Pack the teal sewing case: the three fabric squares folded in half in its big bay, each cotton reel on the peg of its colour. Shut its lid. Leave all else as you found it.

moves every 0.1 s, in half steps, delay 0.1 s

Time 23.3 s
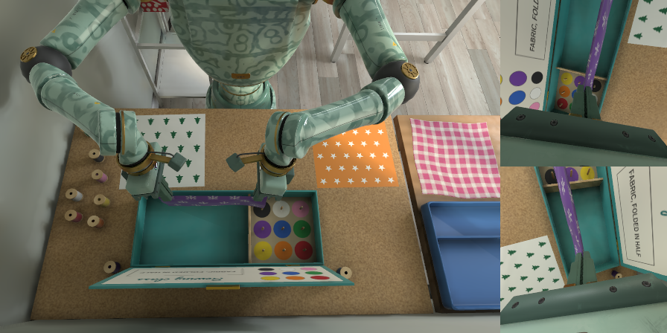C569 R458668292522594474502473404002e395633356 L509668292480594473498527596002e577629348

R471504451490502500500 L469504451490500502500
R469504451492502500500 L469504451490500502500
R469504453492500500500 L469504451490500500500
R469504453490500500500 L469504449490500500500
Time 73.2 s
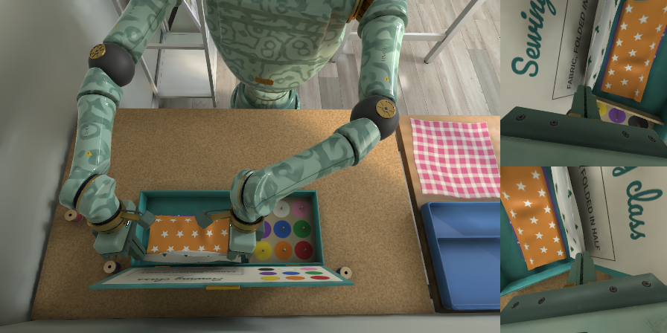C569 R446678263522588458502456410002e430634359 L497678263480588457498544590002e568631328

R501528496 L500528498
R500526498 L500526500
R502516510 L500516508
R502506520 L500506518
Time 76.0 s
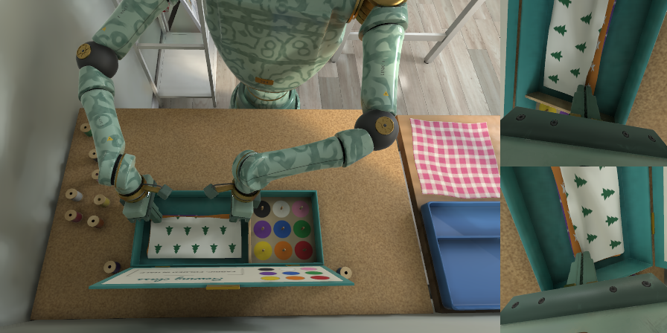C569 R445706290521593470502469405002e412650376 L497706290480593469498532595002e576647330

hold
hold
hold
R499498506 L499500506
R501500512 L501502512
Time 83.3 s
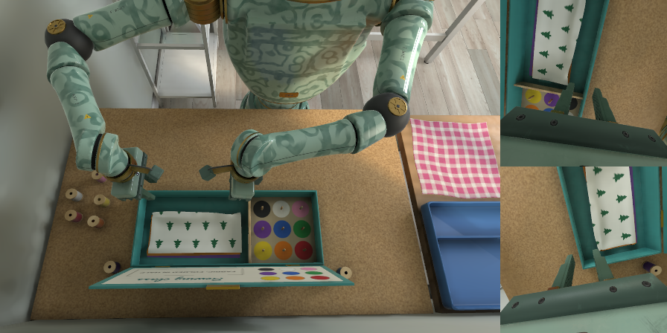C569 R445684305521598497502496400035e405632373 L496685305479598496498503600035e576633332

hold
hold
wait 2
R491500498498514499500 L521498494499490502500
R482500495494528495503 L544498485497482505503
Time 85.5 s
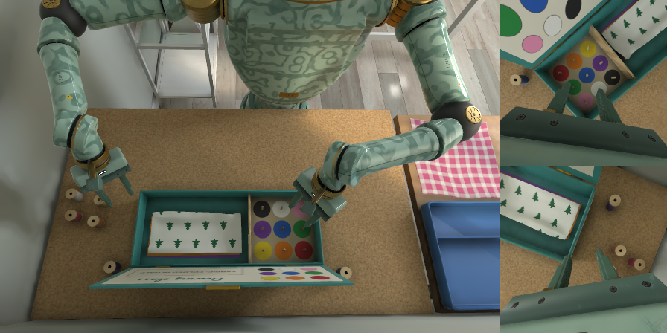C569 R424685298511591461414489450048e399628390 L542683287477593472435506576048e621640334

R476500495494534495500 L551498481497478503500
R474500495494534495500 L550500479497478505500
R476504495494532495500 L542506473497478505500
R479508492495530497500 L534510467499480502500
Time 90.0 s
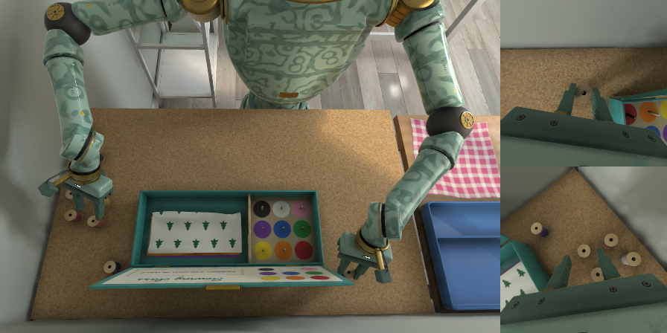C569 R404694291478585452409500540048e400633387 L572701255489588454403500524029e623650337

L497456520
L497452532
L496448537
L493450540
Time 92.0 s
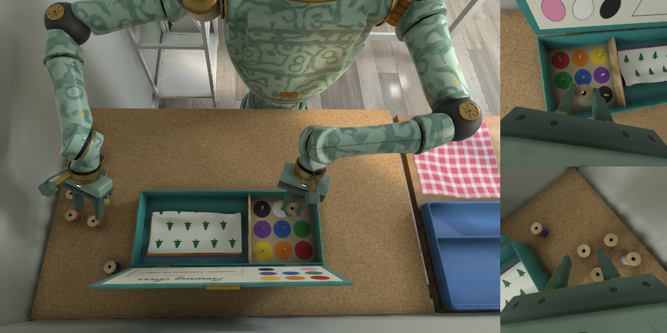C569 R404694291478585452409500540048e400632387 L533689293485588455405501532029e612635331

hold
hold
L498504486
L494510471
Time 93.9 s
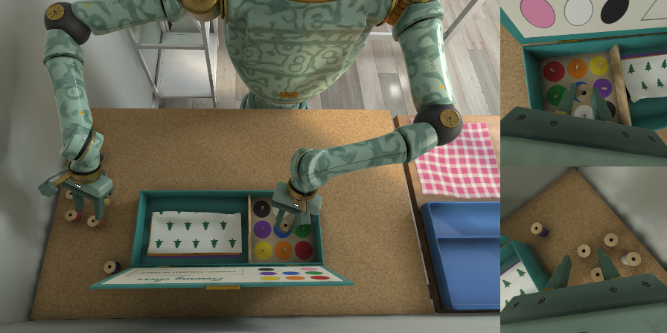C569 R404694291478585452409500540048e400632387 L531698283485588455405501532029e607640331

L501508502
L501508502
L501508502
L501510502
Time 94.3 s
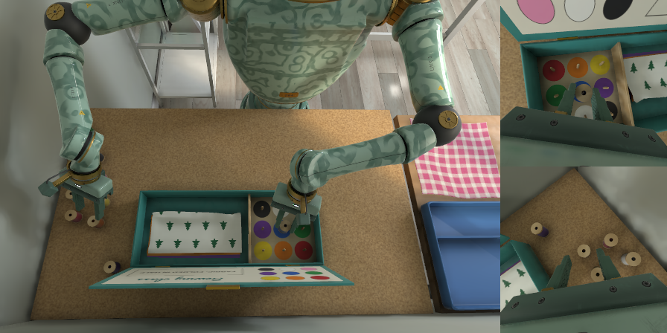C569 R404694291478585452409500540048e400632387 L532700283486588455405501532029e607642331

L500510500e499496498
L500510500e499492498
L501510502e498494499
L499510502e498500501
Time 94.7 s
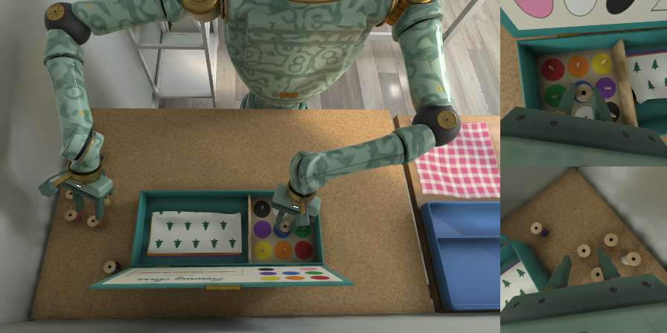C569 R404694291478585452409500540048e400632387 L532702283485588455405501532029e607641331

L501510502e498504501
L500508500e500504500
L500502500
hold
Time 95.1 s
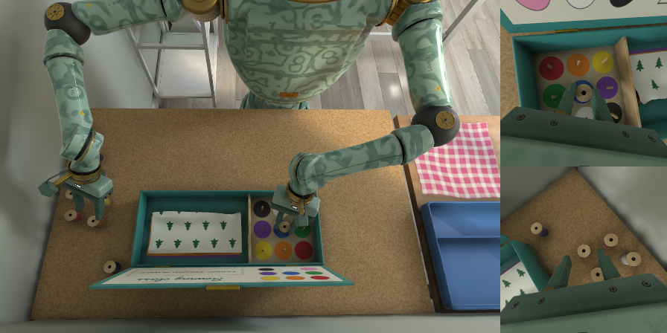C569 R404694291478585452409500540048e400633387 L532704283485588455405501532029e607642331

hold
L501500502501502502510
hold
L500500500500500500500
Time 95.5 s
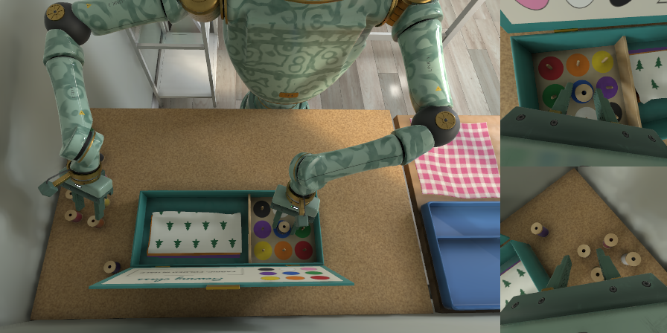C569 R404694291478585452409500540048e400633387 L532705283484588455406500533039e607642331

L500500500
L501492504
L504478507
L505468509
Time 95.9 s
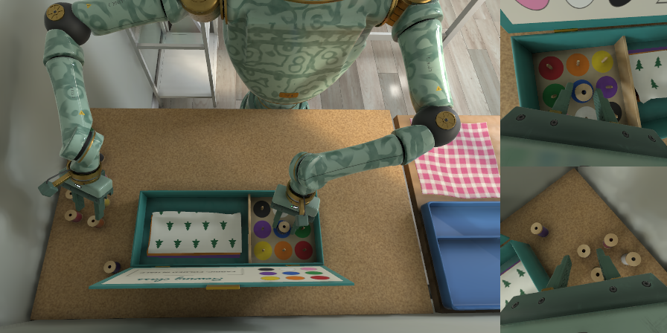C569 R404694291478585452409500540048e400633387 L532703283485588455405500532039e608641331

L505466511
L511460518500500500503
L525450528
L535442534
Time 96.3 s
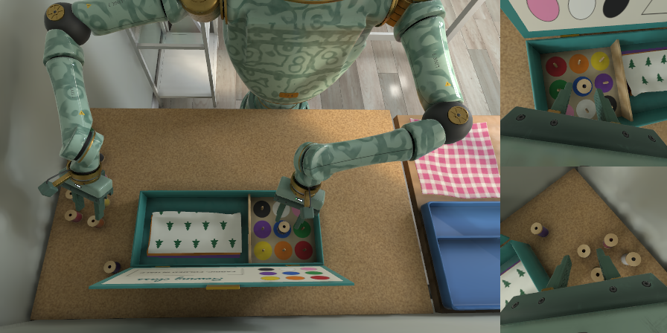C569 R404694291478585452409500540048e400633387 L535694287485588455405500532042e612635331

L536442538
L549454540502500499503
L570474542503502497500
L588486545505504496500
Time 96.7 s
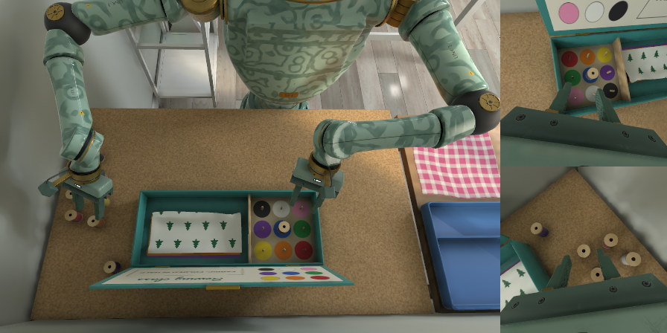C569 R404694291479585452409500540048e400633387 L545684296485588456406500533045e625628334

L592492546506504498500
L592492546506504498500
L592492546505504496500
L592492546505504496503
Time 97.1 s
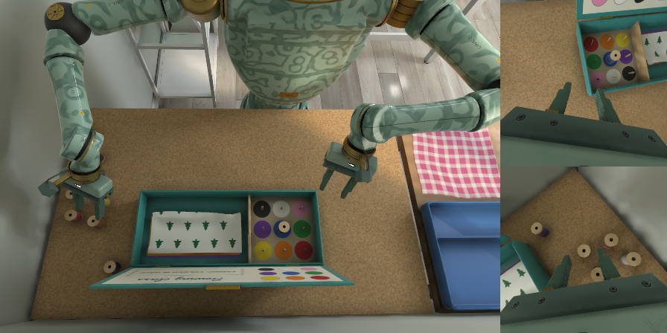C569 R404694291479585452409500540048e400633387 L565682306485590459407500536045e644626344

L592494546506504498500
L592494544506504498500e575486580
L592492546505504496500
L590492547505504496500
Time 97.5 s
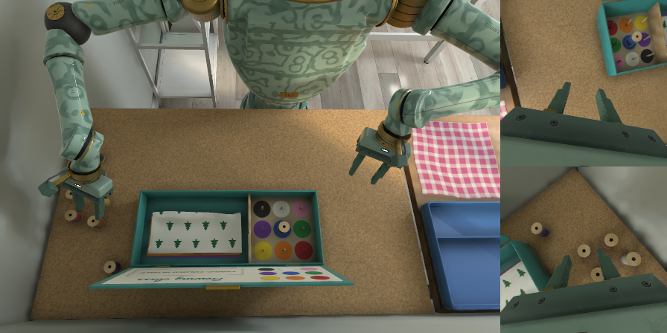C569 R404694291478585452409500540048e400632387 L585680315485591463408500539048e661624362

L590494547506502498500
L571494536504502499500
L534496517
hold
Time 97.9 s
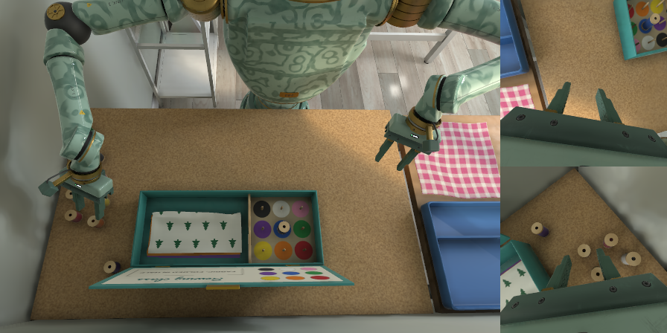C569 R404693291478585452409500540048e400633387 L599679323484592465409500541048e670624378

hold
L502500499
R499506498
R496522493
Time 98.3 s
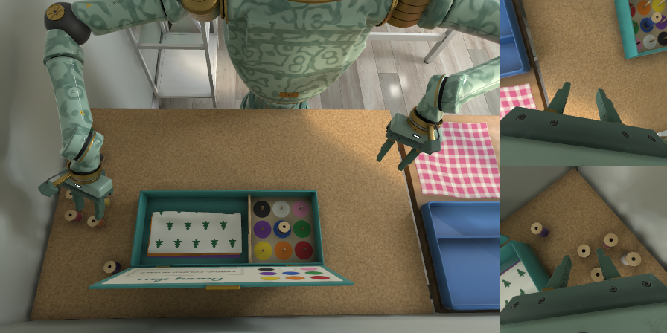C569 R404694290478585452409500540048e401633387 L599679323485593465409500540048e670624378

R492536488
R492540488
R493534490
R496524493
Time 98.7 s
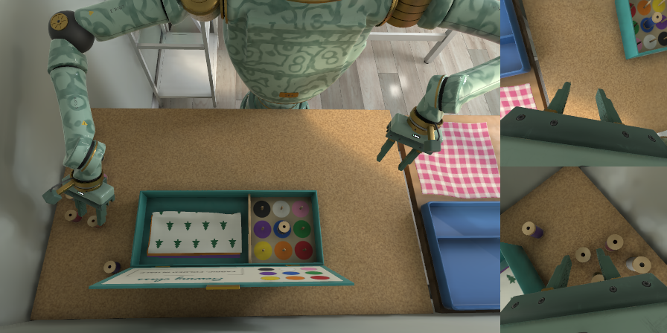C569 R402702288479585452409500541048e402637383 L599679323485593465408500540048e670624378

R498518494
R498516494
R497512497
R498506499
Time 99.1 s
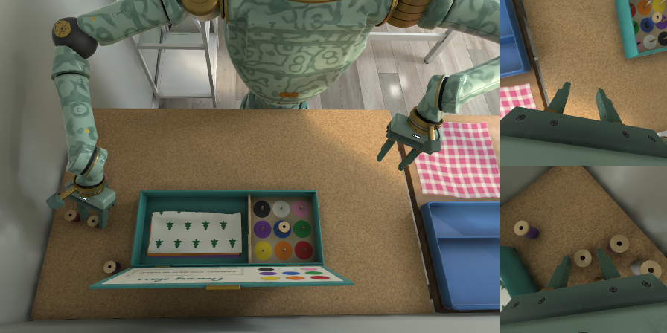C569 R402706286478585452409500541048e403638382 L599679323485593465408500540048e670624378

hold
hold
R502498499500500500488
hold
hold
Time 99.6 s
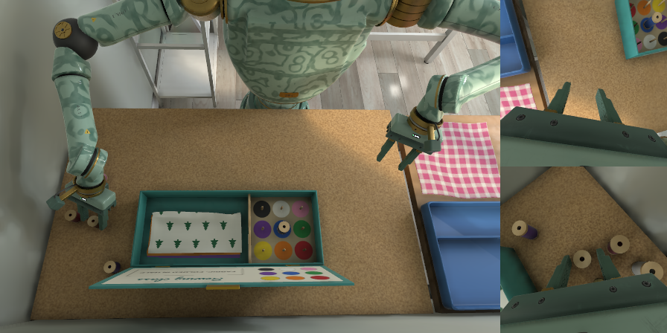C569 R402706286478585452409500541036e403639382 L599679323485593465408500540048e670624378

hold
R501498502500500500487
hold
hold
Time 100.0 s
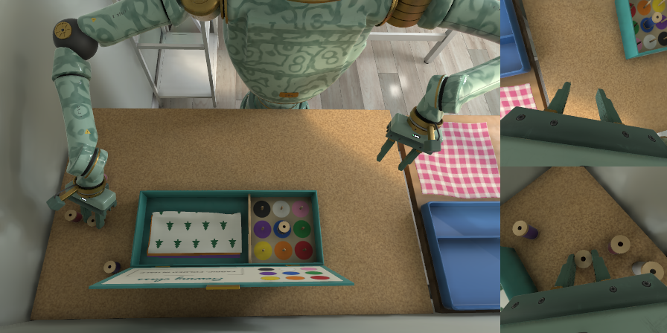C569 R402706286478585452409500541029e403639382 L599679323485593465408500540048e670624378

hold
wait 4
R500488500
R500476500
R500468500
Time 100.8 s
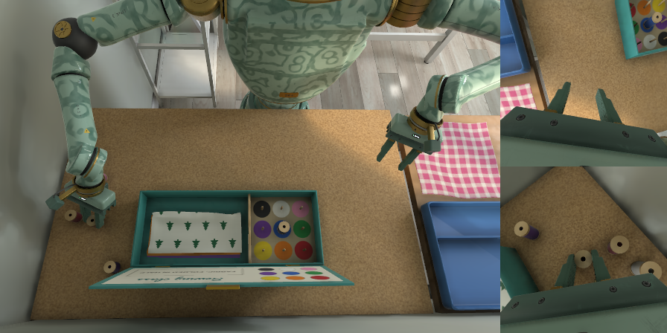C569 R402704286478585452409500540029e402638382 L599679323485593465408500540048e670624378

R501468502
R508464500500498500500
R518456497
R522454498500498500500
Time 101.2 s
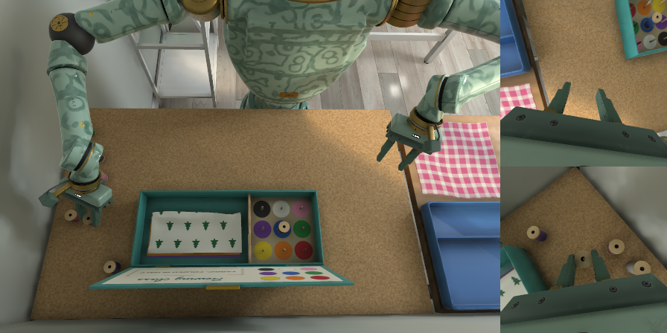C569 R404696286479585452408500540029e402635383 L599679323485593465408500540048e670624378

R526454497500496500500
R536462496500494500500e500486494
R550470494500492500500
R556472492500490500500
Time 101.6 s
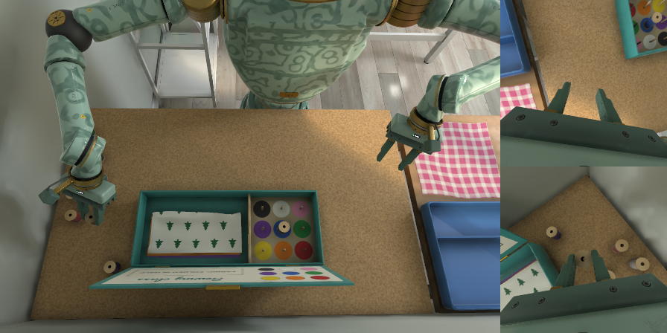C569 R412687285481585451407499536029e402633382 L599679323485593465409500540048e670624378

R562476492500490500500
R580484489500486500500
R598494486499484498500
R608498484499482498500
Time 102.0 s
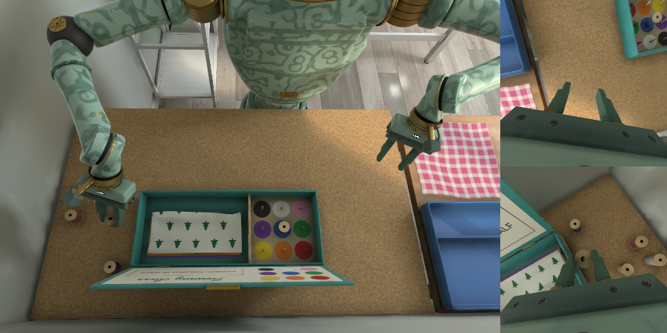C569 R429684283486585449404500526029e404635376 L599679323485593465408500540048e670624378

R610500485500482500500
R608500486500482500500
R610500485499482498500
R610500485499482498500e536510444
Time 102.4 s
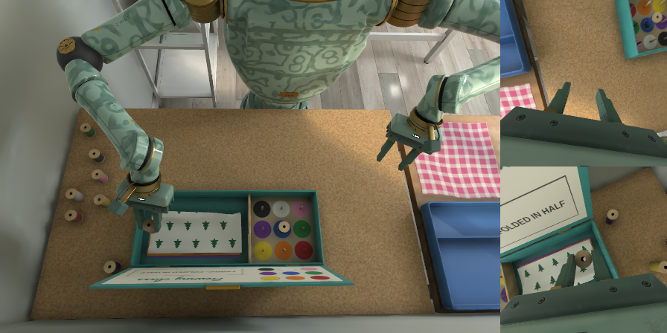C569 R453684279493585448401500513029e411639365 L599679323485593465408500540048e670624378

R608498486500482500500
R609498487500482500500
R609498487500482500500
R608500486500482500500
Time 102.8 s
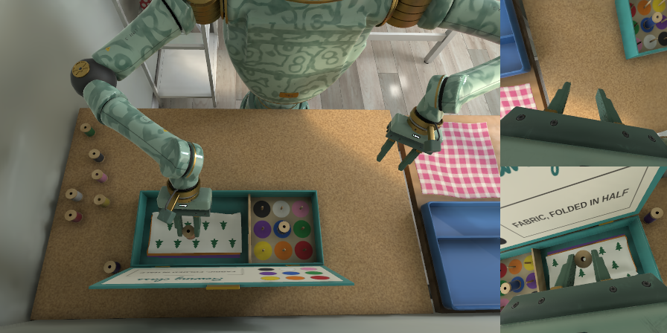C569 R476684276500585447400500500029e421641352 L599679323485593465408500540048e670624378

R608500486499480498500
R609498487499482498500e562496449
R609498487499482498500e565486450
R609498487500482500500e569480451
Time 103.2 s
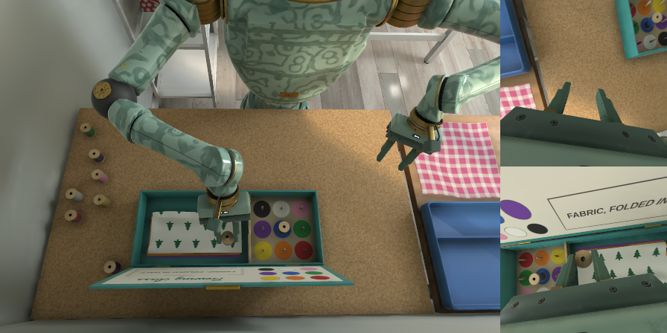C569 R500684273508585448401500486029e434641341 L599679323485593465408500540048e670624378

R605500489498482501500e571482457
R588506489498486499500e561494468
R569514493499490498500e552496477
R559518494500492500500e546494480
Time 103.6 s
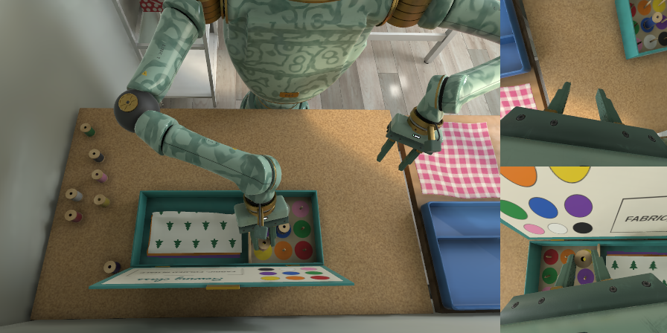C569 R520686271513585449403500475029e448638333 L599680323485593465408500540048e670624378

R554516493500492500500e546500485
R543518496e537510489
R529518498e526510495
R520522498e519504494
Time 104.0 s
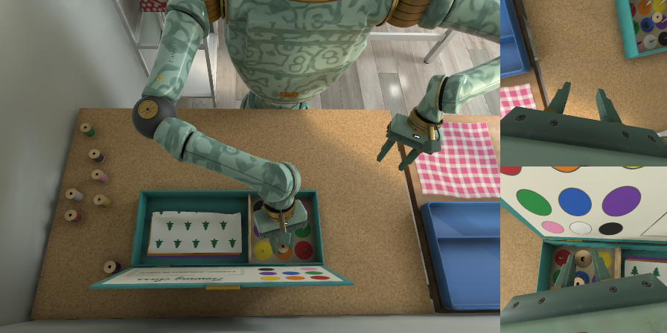C569 R529690269514585449404500472029e456639330 L599680323485593465408500540048e670624378

R518520499e517496495
R510518499e512500497
R502516501e504504501
R499518502
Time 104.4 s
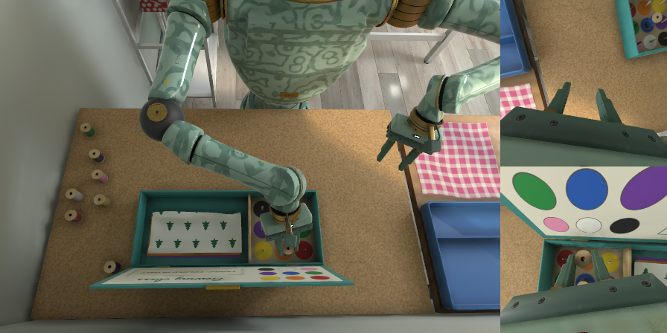C569 R532694269514585449404500472029e459639330 L599679323485593465408500540048e670624378

R498516501
hold
R500502500
hold
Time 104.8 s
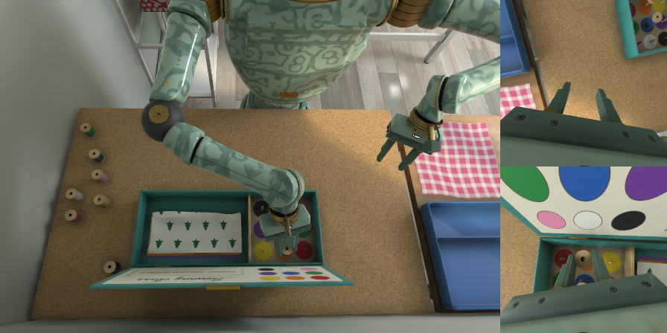C569 R532697269514585449404500472029e459641330 L599679323485593465408500540048e670624378

hold
R499502504
R500504506
R499506504
R499508502
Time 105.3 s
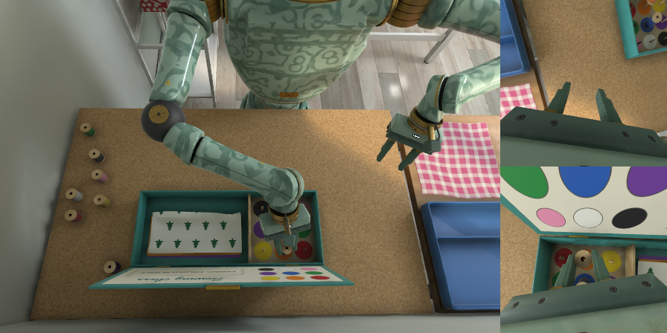C569 R532698270514585449404500472029e459641330 L599679323485593465408500540048e670624378

R498510501
R500510500
R501510502
R501512502
